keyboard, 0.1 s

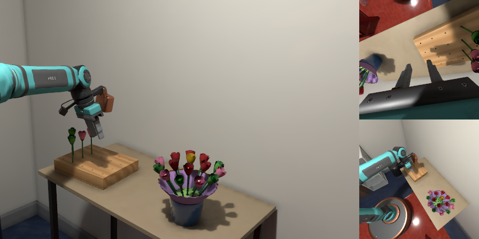R -276 523 1325, 30 95 7, -69 17 71, 39. Base. Camera 735, 2 32 95, 100 -6 0

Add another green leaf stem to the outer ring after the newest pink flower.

> a19 f2 w14 i1 q1 j2
